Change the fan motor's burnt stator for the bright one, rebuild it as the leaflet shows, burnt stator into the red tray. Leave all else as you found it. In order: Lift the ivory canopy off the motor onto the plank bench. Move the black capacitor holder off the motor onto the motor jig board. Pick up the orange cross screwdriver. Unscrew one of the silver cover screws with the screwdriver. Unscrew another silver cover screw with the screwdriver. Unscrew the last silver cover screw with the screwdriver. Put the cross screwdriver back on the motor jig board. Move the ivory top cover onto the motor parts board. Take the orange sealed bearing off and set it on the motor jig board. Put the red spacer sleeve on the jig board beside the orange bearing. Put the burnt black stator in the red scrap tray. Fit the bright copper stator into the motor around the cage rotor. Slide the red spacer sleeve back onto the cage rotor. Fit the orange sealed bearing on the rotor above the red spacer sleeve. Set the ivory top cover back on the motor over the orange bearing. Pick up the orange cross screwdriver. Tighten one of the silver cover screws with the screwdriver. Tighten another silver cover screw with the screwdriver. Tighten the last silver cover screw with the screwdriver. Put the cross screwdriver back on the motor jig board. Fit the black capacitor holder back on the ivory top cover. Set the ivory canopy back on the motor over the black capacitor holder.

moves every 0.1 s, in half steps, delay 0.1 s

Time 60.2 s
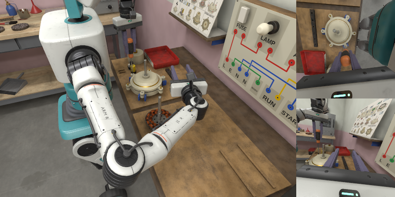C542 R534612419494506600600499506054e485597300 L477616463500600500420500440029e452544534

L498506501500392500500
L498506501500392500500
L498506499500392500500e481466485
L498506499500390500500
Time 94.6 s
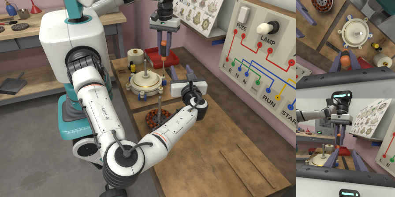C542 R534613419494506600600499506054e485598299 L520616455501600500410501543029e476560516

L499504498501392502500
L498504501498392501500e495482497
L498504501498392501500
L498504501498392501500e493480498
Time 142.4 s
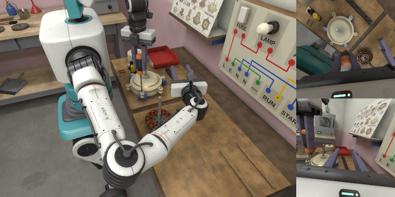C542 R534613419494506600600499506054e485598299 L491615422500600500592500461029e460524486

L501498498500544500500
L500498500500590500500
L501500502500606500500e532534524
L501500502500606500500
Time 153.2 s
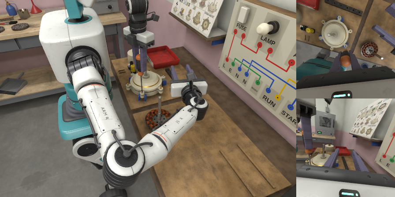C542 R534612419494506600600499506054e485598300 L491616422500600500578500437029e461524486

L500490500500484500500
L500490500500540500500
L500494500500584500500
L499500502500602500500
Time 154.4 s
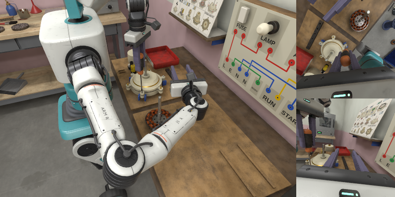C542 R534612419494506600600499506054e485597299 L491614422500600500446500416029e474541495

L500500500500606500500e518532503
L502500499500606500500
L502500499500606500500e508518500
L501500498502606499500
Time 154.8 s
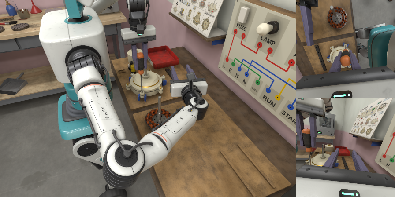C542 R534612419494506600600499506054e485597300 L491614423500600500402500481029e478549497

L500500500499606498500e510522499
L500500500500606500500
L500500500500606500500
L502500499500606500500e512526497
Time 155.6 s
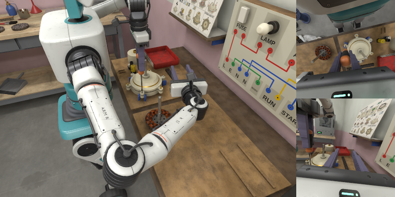C542 R534612419494506600600499506054e485598299 L492614422500600500485500599029e483560496

L496500501499600498500e497492503
L499506498500562500500
L501512498501514502500
L500510500500460500500
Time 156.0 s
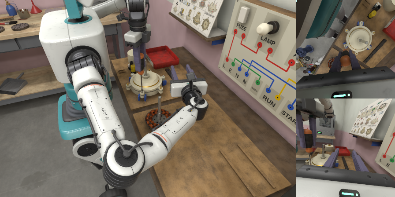C542 R534612419494506600600499506054e485598299 L491614422501600500547500588029e483560496

L501504502500418500500e493482504
L501504502500398500500
L501504502500394500500
L501504502500394500500e488470501
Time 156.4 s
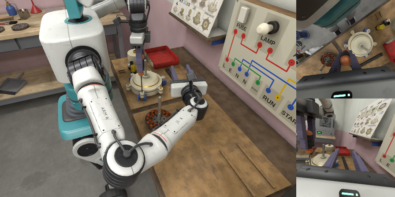C542 R534613419494506600600499506054e485598299 L492616422500600500502500600029e482558496

L501504502500392500500
L499504502500392500500
L499504502500394500500
L499504502500394500500
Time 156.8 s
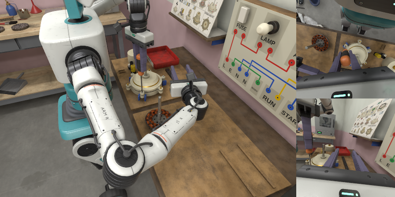C542 R534612419494506600600499506054e485598299 L492616422500600499437500578029e480552497

L501504498502394501500
L499504498502394501500
L498504501500394500500e484468496
L499504502500392500500
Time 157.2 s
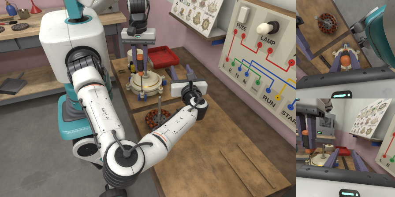C542 R534612419494506600600499506054e485598299 L492616422500600500400500500029e477547496

L498504501500392500500e481466493
L498504501500394500500
L498504501500394500500e476464488
L502504499501394502500
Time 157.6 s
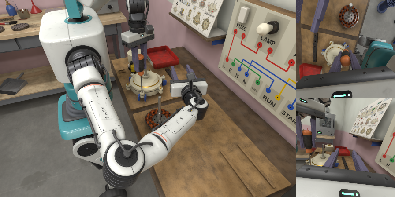C542 R534612419494506600600499506054e485598300 L491616422500600500423500436029e473539495

L502504499501394502500e474464483
L498504501500394500500
L496504501499394498500e471462479
L498504501500394500500
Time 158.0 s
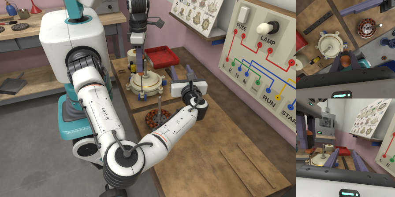C542 R534613419494506600600499506054e485598299 L491616422499600500492500400029e468532492

L502506499501394502500e468466470
L502504499501394502500e476474474
L499504498502394499500e487486485
L500506500500394500500e493492492
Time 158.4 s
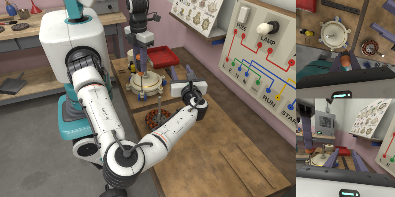C542 R534613419494506600600499506054e485598300 L491615422500600500572500431029e461525487

L500506500500400500500
L500504500500436500500
hold
hold
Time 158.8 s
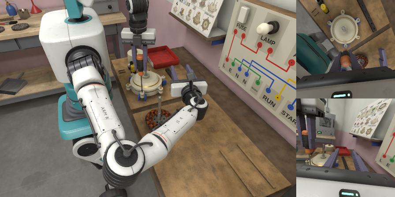C542 R534612419494506600600499506054e485598300 L491615422500600500599500490029e459522484

hold
L501494502
L503482503500502500500
L515470514500514500500
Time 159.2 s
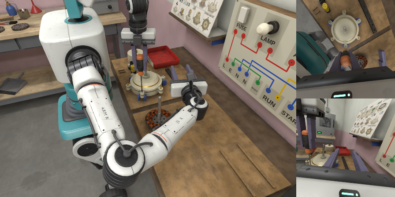C542 R534613419494506600600499506054e485598300 L491615422500600500600500491029e458522484

L526464526500528500500
L532468532500534500500
L535478534500534500500
L535488534500536500500
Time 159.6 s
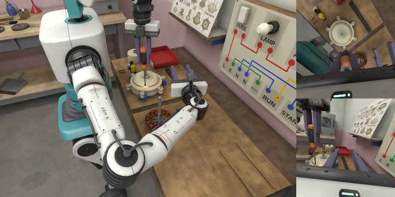C542 R534612419494506600600499506054e485597300 L495609426500600500597500477029e460523490

L534494532502536499500
L534498532502536499500
L535500534500536500500
L535500534500536500500e511518522
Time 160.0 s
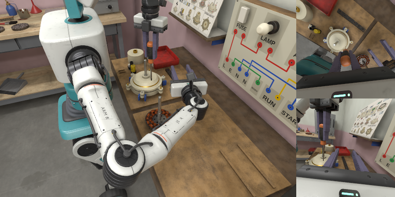C542 R534612419494506600600499506054e485597299 L503607433500600500588500452029e464528496

L534500536499534498500e508516519
L533500534499534498500e509518518
L535500534500536500500
L536500531502536499500
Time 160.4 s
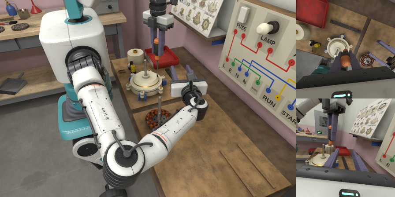C542 R534613419494506600600499506054e485598299 L512607441500600499569500428029e466533501

L534500530502536499500
L535502534500536500500
R501500502 L535506535500536500500
R499502511 L533510534499536498500
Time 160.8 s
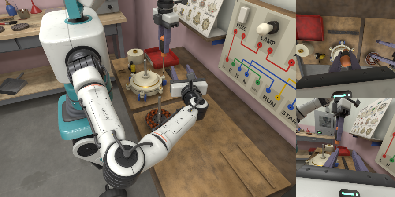C542 R534612419494506600600499506054e485598299 L520607448500600500547500412029e469538504

R499502523 L533512534499536498500
R495502547 L537514535500534500500e512518505
R496504570 L534516530502532499500
R494504587 L525512522502526499500
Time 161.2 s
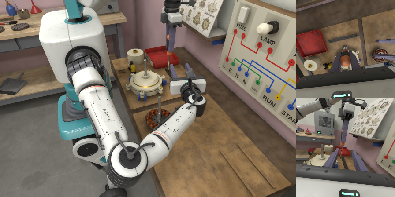C542 R534613425494506600600499507054e488603302 L528610456500600499521499402029e472543507

R491504597 L517508516500518500500
R491504598 L509502510
R492506594
R492506579e544514552
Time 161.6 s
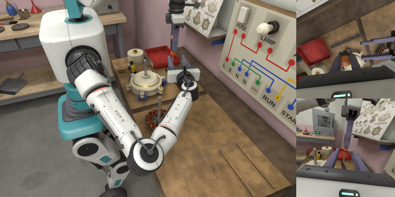C542 R532614445493506600600499507054e498614314 L532612460500600500507500400029e474546507

R495504562e535506542
R498504542e524502531
R498502528e516500518
hold
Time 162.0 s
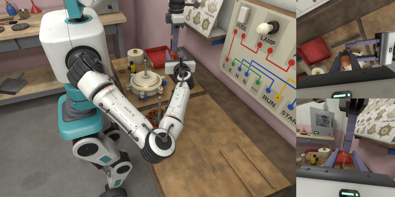C542 R531615460493506600600499507054e506616324 L532611460500600500507500400029e474546507

R499502502
hold
R500500500500500500460
R500500500500500500460
R500500500500500500460
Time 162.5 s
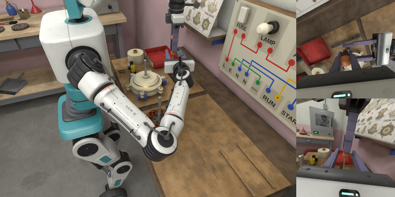C542 R531615461493506600600499507054e507616325 L532612459500600500508500400029e474546507

hold
R500500500500500500462
hold
hold
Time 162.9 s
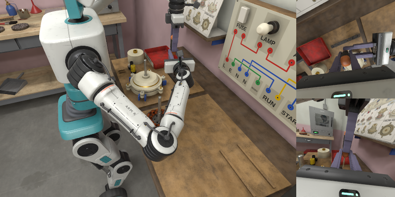C542 R531615461494506600600499506027e507616325 L532612459500600500508500400029e474546507

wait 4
L500500500499500498527
hold
hold
hold
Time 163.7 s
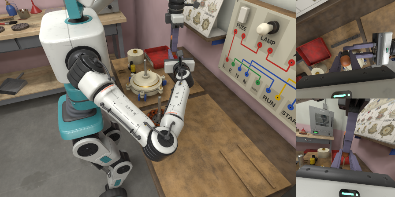C542 R531615461494506600600499506026e507616325 L531612459500600500508500400029e473546507

hold
hold
L499494498
L499482498
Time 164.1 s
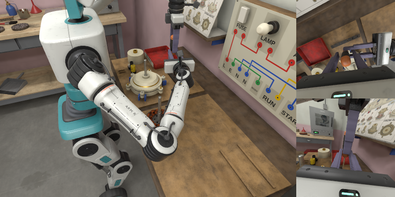C542 R531615461493506600600499507026e507616325 L532612460500600500508499400056e473546507

L500460500
L500436500
L499420502e491468476
L497410503501498502500e490466472
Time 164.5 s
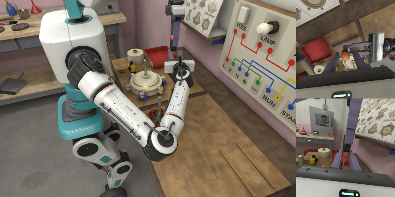C542 R531615461493506600600499507026e507616325 L532601459500600499507499400056e472543506

R500502500498500499500 L486430510499490502484e486474489
R503508503491498498500 L471470523495480506500
R504516507482498497500 L463502536494472508500
R507522508471496494500 L459518537492468509500
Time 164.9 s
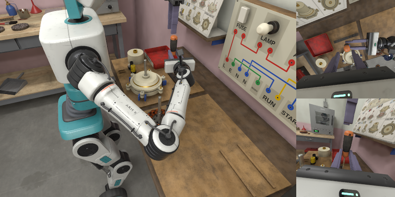C542 R532616462493511599600499508026e508615325 L527589463498600497518498402040e469538505

R507528508465496494500 L458524535490468509500
R509530508464496492500 L458524535491468511500
R509530508464496492500 L459524537493468510500e467504551
R509530508462496492500 L458522535492468509500
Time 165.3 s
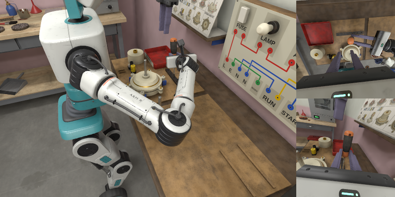C542 R533622464491532594599496511026e516602328 L520594470493599491539494408040e463540518

R508528506462496492500 L460522535492468509500
R508528506462496492500 L460524535493468510500
R510528505464496492500 L460524535493468510500
R509528503464496492500 L460522535492468509500
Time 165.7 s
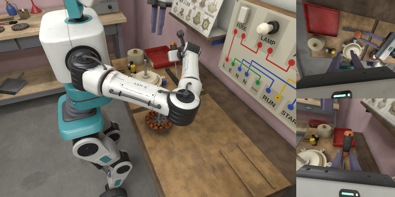C542 R535629465490561579599495516026e523592337 L510599479489598482563493423040e455542530

R509526503464496492500 L460522535492468509500
R510526505464494492500 L460522535492468509500e449514540
R509526503462494492500 L460522535492470509500e447514539
R509524502462496492500 L460522535492470509500e448520536
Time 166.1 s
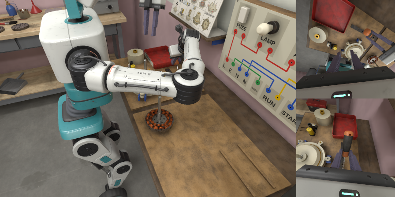C542 R537635466491581558597495522026e528584351 L501604487489596473581493441040e445545540

R509524503464496492500 L461522537492468509500e446524535
R509524503464496492500 L461522537492468509500e445526533
R509522503464496492500 L463522536493468510500
R509522502464496492500 L462522534493470510500
